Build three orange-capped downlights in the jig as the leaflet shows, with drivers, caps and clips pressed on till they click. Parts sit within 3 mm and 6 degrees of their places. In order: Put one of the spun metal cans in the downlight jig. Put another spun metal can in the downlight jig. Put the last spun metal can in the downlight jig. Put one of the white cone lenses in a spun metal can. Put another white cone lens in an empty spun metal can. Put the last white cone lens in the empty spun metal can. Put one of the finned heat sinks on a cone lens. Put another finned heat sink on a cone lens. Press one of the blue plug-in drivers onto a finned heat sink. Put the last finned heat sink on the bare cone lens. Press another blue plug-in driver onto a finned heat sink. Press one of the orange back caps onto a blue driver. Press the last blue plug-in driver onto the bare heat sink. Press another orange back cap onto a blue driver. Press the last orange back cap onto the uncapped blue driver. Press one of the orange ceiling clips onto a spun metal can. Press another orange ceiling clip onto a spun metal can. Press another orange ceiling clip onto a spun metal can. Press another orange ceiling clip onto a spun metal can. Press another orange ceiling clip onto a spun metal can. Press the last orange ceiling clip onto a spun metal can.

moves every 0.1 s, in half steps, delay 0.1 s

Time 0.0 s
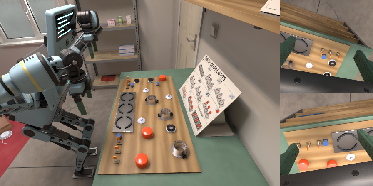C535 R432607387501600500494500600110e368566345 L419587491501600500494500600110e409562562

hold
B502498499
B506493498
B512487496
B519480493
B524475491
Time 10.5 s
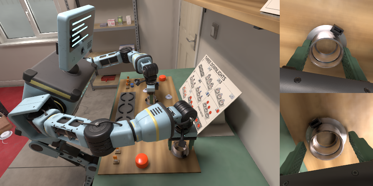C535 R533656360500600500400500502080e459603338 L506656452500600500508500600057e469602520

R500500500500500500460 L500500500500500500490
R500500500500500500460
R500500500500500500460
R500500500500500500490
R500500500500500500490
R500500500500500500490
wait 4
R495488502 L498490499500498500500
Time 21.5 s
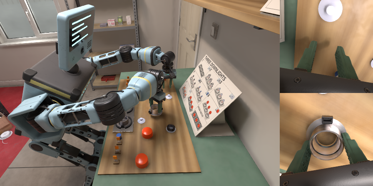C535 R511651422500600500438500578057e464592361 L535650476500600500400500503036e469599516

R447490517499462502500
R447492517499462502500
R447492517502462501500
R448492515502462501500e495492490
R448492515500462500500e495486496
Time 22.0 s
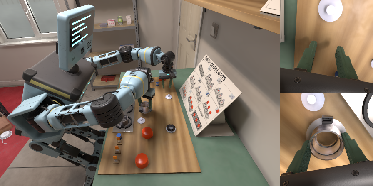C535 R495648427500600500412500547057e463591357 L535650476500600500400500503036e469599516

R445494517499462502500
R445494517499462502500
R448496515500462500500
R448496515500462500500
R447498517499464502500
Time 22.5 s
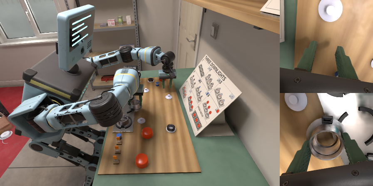C535 R481647431500600500401500516057e463589357 L535650476500600500400500503036e469599516

R447502517499462502500e500494511
R450504514500464500500
R457504512500470500500
R469508508502480501500
R483512505502488501500
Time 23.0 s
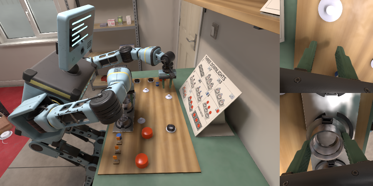C535 R467647436500600500402500481057e463588359 L535650476500600500400500503036e469600516

R493510502500494500500
hold
hold
hold
R499502502 L500498487
R497506501 L501496473
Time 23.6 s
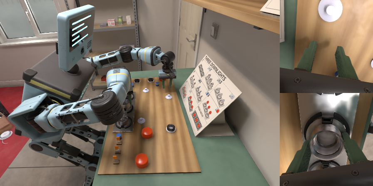C535 R465649436500600500403500477057e463590359 L535650476500600500400500503036e469600516

R498512499 L505496451
R500518500 L506498436
R500518500 L503502444500502500500
R500514500 L503504463
R500508500 L502504484
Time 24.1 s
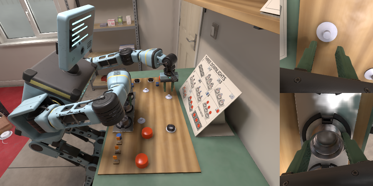C535 R465652436500600500403500477057e464592359 L536649463500600500400500503036e470600504

hold
hold
R500502500499500502514 L501512496
L503524491
L503530492
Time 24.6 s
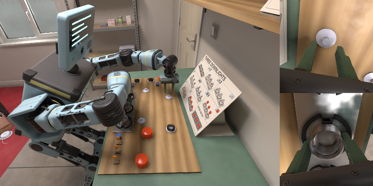C535 R465653436501600500403501477062e464592359 L536651461500600500400500503036e471601502

R500498500 L501524498
R500486500 L499516502
R500468500 L499508502500500500464
R503442499e489466494
R507426492500502500500e484456490
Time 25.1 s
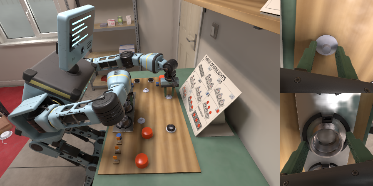C535 R465650436500600500403500477071e464591359 L536656460500600500400500503036e471604501

R532452465500510500500 L500500500
R560492434500518500465
R573520420500524500500
R573528420500524500500
R567530426500522500500
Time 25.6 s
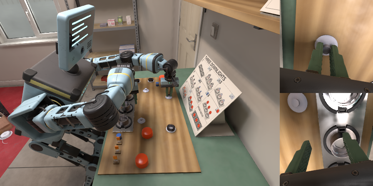C535 R476642424500600500401500489052e460588349 L536656460500600500400500503014e471604501

R559530436500518500500e488516462
R541528457498512499500e493510478
R520524480498506499500
R506516494
hold
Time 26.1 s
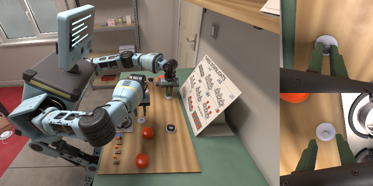C535 R489650410500600500400500503036e458593340 L536656460500600500400500503014e471604501

hold
hold
hold
R499512502 L481486500
R499524504 L459470502
R497526503 L437466505e488464576
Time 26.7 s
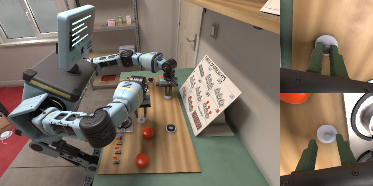C535 R490652410500600500400500503036e458594340 L533654460500600500400500504014e471603503

R499522502 L420470505e483466579
R500516500 L404474506e478470579
R500508500500500500464 L396474505e476474572
R500504500 L390474505e475476565
L390474505e473476558
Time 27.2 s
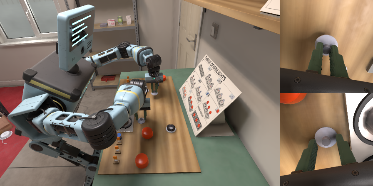C535 R489656410500600500400500503036e459597340 L512647462501600500400501504014e466594524

L389474507e474478550
L389474507499498502500e472480548
L390480505e473478539
L388488505499500502500e476480532
L402500506
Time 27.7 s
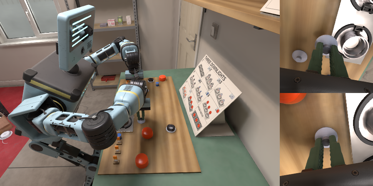C535 R489657410500600500400500503013e459597340 L482641464501600500400501503014e459588538

L428510504
L459514502
L483508500
L496502499
hold
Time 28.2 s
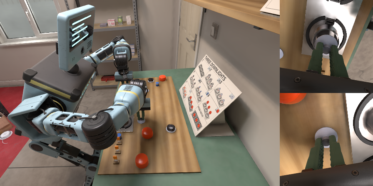C535 R489657410500600500400500503013e459597340 L465643465500600500400500503014e456587542

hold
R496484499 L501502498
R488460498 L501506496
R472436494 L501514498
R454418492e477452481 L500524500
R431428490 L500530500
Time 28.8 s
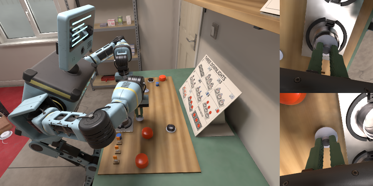C535 R486649410500600500400500503013e457593338 L465644465500600500400500503014e457588542

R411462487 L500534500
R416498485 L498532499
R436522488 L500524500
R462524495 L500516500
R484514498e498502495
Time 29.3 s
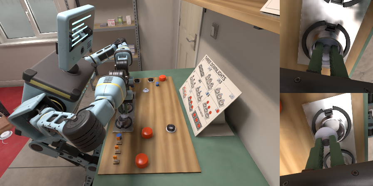C535 R466641407501600500400501503013e451588331 L465652465500600500400500503014e458592542

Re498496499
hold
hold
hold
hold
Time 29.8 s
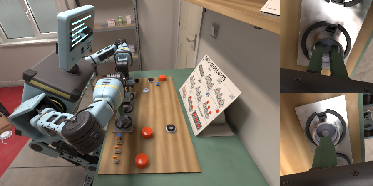C535 R464643406500600500400500503000e451588331 L465653465500600500400500503014e458592542

L500500500
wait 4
R501506498500500500518 L500500500500500500510
R501512498 L500500500500500500504
R501520498
R500526500 L500498500
R500526500 L500486500
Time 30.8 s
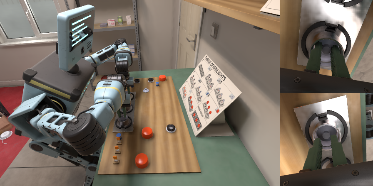C535 R465646406500600500400500503018e451589330 L465653465500600500400500503018e458592542

R500522500 L502468501
R500520500 L506440502
R500518500 L514424507
R498512499 L545456529
R500508500 L575504550500500500518e486512527
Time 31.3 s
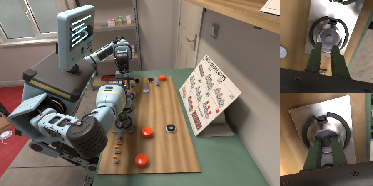C535 R465652406500600500400500503018e452593330 L468639466500600500400500503018e456588542

R502506501 L591528560
R502502501500500500482 L592532558
L586534556
L577532551
L555526537
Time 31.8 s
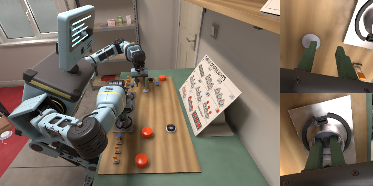C535 R465653406500600500400500503014e452594330 L492646481500600499400500503036e454594549

L533520520
R498500499 L516510508
hold
hold
R500502500 L498500499502500501500
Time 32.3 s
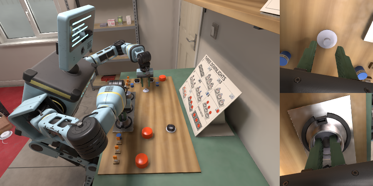C535 R465653406500600500400500503014e452594330 L499650485500600499400500503036e454597549

hold
hold
hold
R500502500500500500510 L501514498
R500502500500500500504 L499526497
L499528497
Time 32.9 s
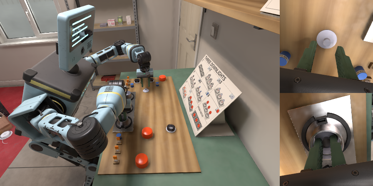C535 R465653406500600500400500503022e452594330 L498651485500600500400500503036e455598549

R500498500 L500524500e499506504
R500484500 L500516500e500500500
R502464501 L500508500500500500464
R509436499
R521422495
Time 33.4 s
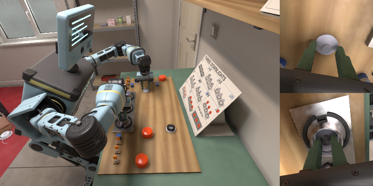C535 R465649406500600500400500503018e452592330 L498656485500600500400500503032e455599549

R556452486e493480502
R591492477500500500540
R607514474500500500540
R609520473500500500539
R609522473e519520519
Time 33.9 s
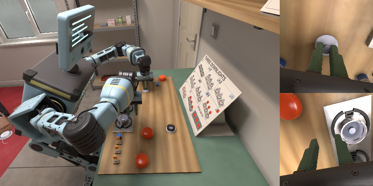C535 R482640402500600500400500503038e452590331 L498656485500600500400500503013e455600549

R609522473e522514529
R611520476e522516533
R609522475e527516544
R607522474
R598522475
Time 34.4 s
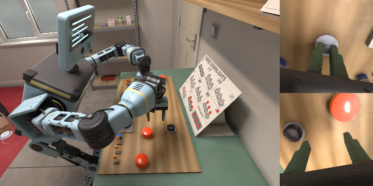C535 R512645395499600500400499503063e458595340 L498656485500600500400500503013e455600549

R572524483
R544522490
R520512497
hold
hold
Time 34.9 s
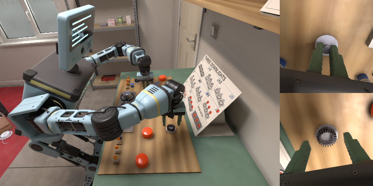C535 R528650390499600500400499503063e463599350 L498656485500600500400500503013e455600549

hold
R501514504 L496490494
R499528510 L489478483
R497532508 L474468459
R499528502 L459462437
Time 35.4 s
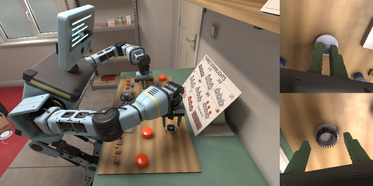C535 R528653392500600500400500503063e463601350 L497654483500600500400500503013e455599548

R500518500 L449458422e517464459
R500508500500500500460 L443458416
R500502500500500500460 L442458413
R500502500500500500460 L442462412498500499500
R500500500500500500460 L441476409
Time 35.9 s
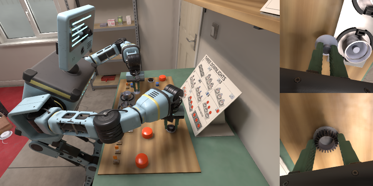C535 R528657392500600500400500503041e464603350 L482642460500600500400500503013e460590536

L439488408e519474424
L444498414
L451504423
L464510445
L480514467
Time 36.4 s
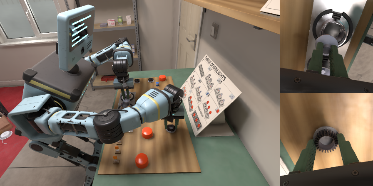C535 R528657392500600500400500503041e464603350 L467640439500600500400500503013e465584517

L492510487
hold
hold
R493490502e494484494 L499504502
R480478503e491480484 L499512502
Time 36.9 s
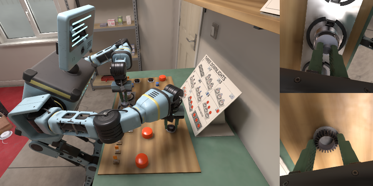C535 R528657392500600500400500503041e464603350 L464642435500600500400500503013e466585513

R454466509500498500500e487476466 L499520502
R431462516500496500500 L500526500
R419460518 L498532499
R419462518500498500500 L498534499
R436476513 L500530500
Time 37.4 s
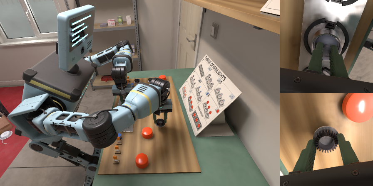C535 R512648395501600500400501501041e459597341 L464649435500600500400500503014e467588513

R459488509 L502520501
R481498506501498503500 L500510500
R495500502e499492502 L500504500
R500500500500500500500
hold
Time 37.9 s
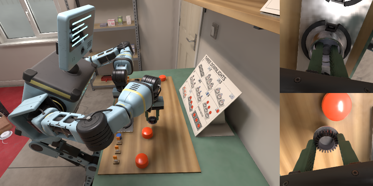C535 R505645397500600500400500500041e457594337 L464653435500600500400500503014e468590512

L500502500500500500510
L500502500500500500504
L500500500
hold
L500496500
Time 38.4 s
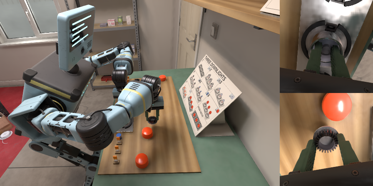C535 R505645397501600500400501500041e456594337 L464653435500600500400500503018e468591512

L500474500e494480504
L501446503
L508424513
R497500501 L515422529500500500540
R486496504 L532454560500500500540
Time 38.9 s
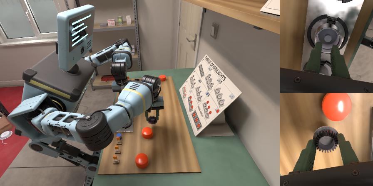C535 R505645397501600500400501500041e456594337 L465640437500600500400500503020e466585514

R469490508 L544494586500500500534
R442484513500498500500 L552514599e479522588
R417484519500496500500 L551516601e474522584
R399488521500496500500 L550516598e472526579
R392492523499496502500 L550516598e471526570
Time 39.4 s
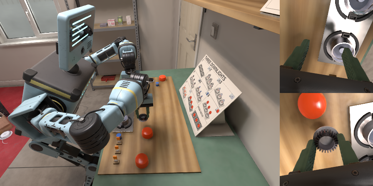C535 R490642401502600500400502498041e454592333 L478639461501600499400501503062e460587534

R396498524 L552516599e469524563
R405504521501496503500 L552516599e467520558
R431510516 L550516598e466520554
R458510511 L552514599502500501500e469520546
R481506506 L552516599e474522537
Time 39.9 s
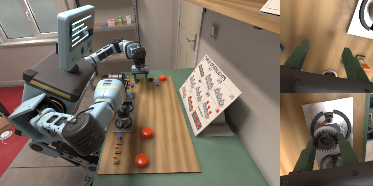C535 R466643406501600500400501495041e451589330 L492643488501600499400501503062e451594552

L552516599e476518532
L550516598500500500500e478512526
L549516594
R500500500 L541520576
L527522554
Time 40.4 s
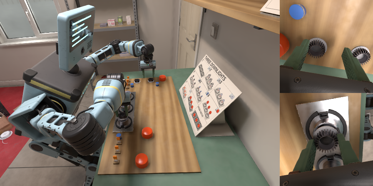C535 R465644406500600500400500495041e451589330 L507648514500600499400500503062e445599560

L513514528
hold
hold
hold
R500502500 L503512497
